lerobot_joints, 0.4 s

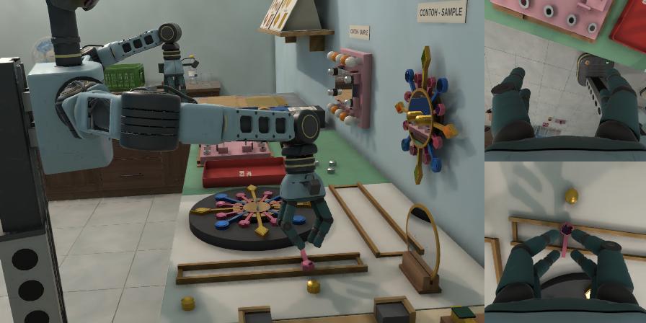R joints 110 77 -121 98 -99 85 30, 443 -474 64, -3 -23 -97, -99 15 0, 17, tips 18 -16 131, 19 17 131, -19 16 131, -19 -16 131. L joints 153 84 -133 112 103 -106 118, 382 394 227, 0 0 -100, 0 -100 0, 112, tips 19 66 131, 19 -66 131, -19 -66 131, -19 66 131. Torso joints 709. Base. Camera 53 -1240 488, 31 90 -29, 94 -34 -4
{"right_j1.pos": 110.4, "right_j2.pos": 76.5, "right_j3.pos": -120.8, "right_j4.pos": 97.7, "right_j5.pos": -98.7, "right_j6.pos": 84.9, "right_j7.pos": 30.0, "right_grip.pos": 15, "right_thumb_x.pos": 18.3, "right_thumb_y.pos": -16.2, "right_thumb_z.pos": 131.1, "right_index_x.pos": 18.6, "right_index_y.pos": 16.6, "right_index_z.pos": 131.0, "right_middle_x.pos": -18.6, "right_middle_y.pos": 16.3, "right_middle_z.pos": 131.0, "right_ring_x.pos": -18.6, "right_ring_y.pos": -16.5, "right_ring_z.pos": 131.4, "left_j1.pos": 152.8, "left_j2.pos": 83.6, "left_j3.pos": -132.8, "left_j4.pos": 112.1, "left_j5.pos": 103.2, "left_j6.pos": -105.9, "left_j7.pos": 117.9, "left_grip.pos": 100, "left_thumb_x.pos": 18.6, "left_thumb_y.pos": 66.1, "left_thumb_z.pos": 131.0, "left_index_x.pos": 18.6, "left_index_y.pos": -66.1, "left_index_z.pos": 131.0, "left_middle_x.pos": -18.6, "left_middle_y.pos": -66.1, "left_middle_z.pos": 131.0, "left_ring_x.pos": -18.6, "left_ring_y.pos": 66.1, "left_ring_z.pos": 131.0, "t1.pos": 709.3, "forward.pos": 0.0, "left.pos": 0.0, "turn_left.pos": 0.0}

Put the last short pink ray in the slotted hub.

{"right_j1.pos": 109.1, "right_j2.pos": 76.5, "right_j3.pos": -121.0, "right_j4.pos": 94.5, "right_j5.pos": -98.4, "right_j6.pos": 85.2, "right_j7.pos": 35.5, "right_grip.pos": 15, "right_thumb_x.pos": 18.3, "right_thumb_y.pos": -16.3, "right_thumb_z.pos": 131.1, "right_index_x.pos": 18.6, "right_index_y.pos": 16.6, "right_index_z.pos": 131.0, "right_middle_x.pos": -18.6, "right_middle_y.pos": 16.4, "right_middle_z.pos": 131.0, "right_ring_x.pos": -18.6, "right_ring_y.pos": -16.6, "right_ring_z.pos": 131.3, "left_j1.pos": 152.8, "left_j2.pos": 83.6, "left_j3.pos": -132.8, "left_j4.pos": 112.1, "left_j5.pos": 103.2, "left_j6.pos": -105.9, "left_j7.pos": 117.9, "left_grip.pos": 100, "left_thumb_x.pos": 18.6, "left_thumb_y.pos": 66.1, "left_thumb_z.pos": 131.0, "left_index_x.pos": 18.6, "left_index_y.pos": -66.1, "left_index_z.pos": 131.0, "left_middle_x.pos": -18.6, "left_middle_y.pos": -66.1, "left_middle_z.pos": 131.0, "left_ring_x.pos": -18.6, "left_ring_y.pos": 66.1, "left_ring_z.pos": 131.0, "t1.pos": 709.3, "forward.pos": 0.0, "left.pos": 0.0, "turn_left.pos": 0.0}
